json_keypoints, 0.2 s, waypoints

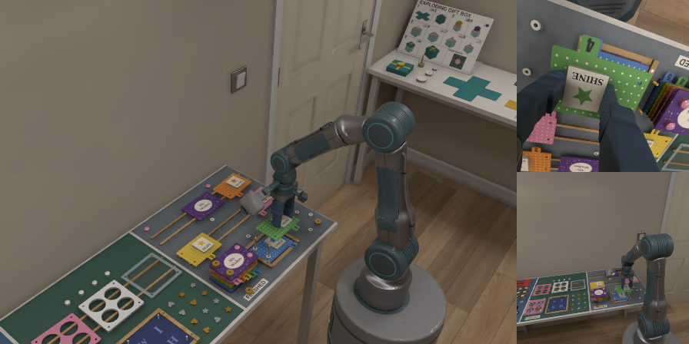R 403 -99 898, 3 7 -100, 35 93 8, 49. Base. Camera 90 1227 2148, 22 -76 -61, -95 -31 4
{"arm": {"points": [399.1, -108.1, 1017.6, 391.3, -131.6, 895.3, 415.2, -67.4, 900.7]}, "base": [0.0, 0.0, 0.000]}

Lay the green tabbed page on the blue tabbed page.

{"arm": {"points": [404.1, -94.4, 1016.4, 396.9, -115.7, 894.1, 419.8, -54.3, 899.7]}, "base": [0.1, -1.2, 0.000]}
